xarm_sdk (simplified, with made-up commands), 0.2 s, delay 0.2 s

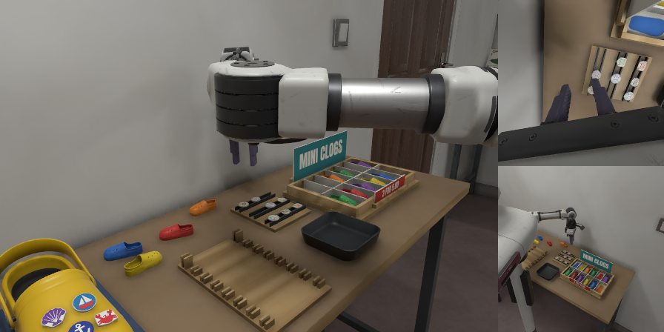R 759 -221 113, 0 -7 -100, -100 -2 0, 34. Base. Camera 403 514 385, 40 -85 -33, -91 -41 -3
arm.set_servo_cartesian([759.4, -220.5, 112.8, 179.9, -4.0, -88.7])
arm.set_gripper_position(263)
base.move(0.0, 0.0, 0.0)

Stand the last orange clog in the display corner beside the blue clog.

arm.set_servo_cartesian([820.0, -162.4, 75.8, 180.2, -0.4, -113.0])
base.move(-0.2, 0.0, 0.0)
